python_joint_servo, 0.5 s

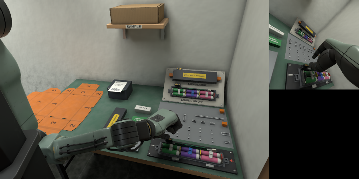R joints 103 -9 120 47 -66 -56, 145 -466 75, 20 -42 -88, 58 -67 46, 8, tips 20 37 148, 21 76 150, 8 52 90, -13 48 79. Torso joints 628. Base. Camera -344 -315 578, 86 -4 -51, -9 -99 -6
arm.servo_j([1.799, -0.156, 2.099, 0.823, -1.150, -0.981])
arm.gripper.move(0.008)
arm.move_thumb(0.020, 0.037, 0.148)
arm.move_index(0.021, 0.076, 0.150)
arm.move_middle(0.008, 0.052, 0.090)
arm.move_ring(-0.013, 0.048, 0.079)
torso.move(0.628)
base.move(0.000, 0.000, 0.000)

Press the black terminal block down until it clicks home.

arm.servo_j([1.799, -0.156, 2.099, 0.822, -1.150, -0.979])
arm.gripper.move(0.040)
arm.move_thumb(0.077, 0.116, 0.095)
arm.move_index(0.032, 0.167, 0.121)
arm.move_middle(0.004, 0.177, 0.129)
arm.move_ring(-0.022, 0.157, 0.129)
